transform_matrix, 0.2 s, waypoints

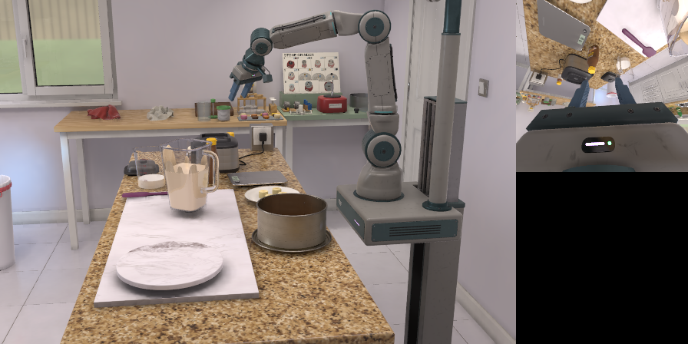R 501 -214 376, 30 -48 -82, 79 61 -7, 49. Base. Camera 696 1783 669, -12 -95 -27, -99 13 -1
matrix: -0.537 0.789 0.299 0.501 0.628 0.610 -0.483 -0.214 -0.563 -0.072 -0.823 0.376; gripper: 0.049
base: 0.000 0.000 0.000

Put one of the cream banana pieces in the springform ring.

matrix: -0.726 0.653 0.215 0.463 0.592 0.753 -0.287 -0.189 -0.349 -0.081 -0.933 0.269
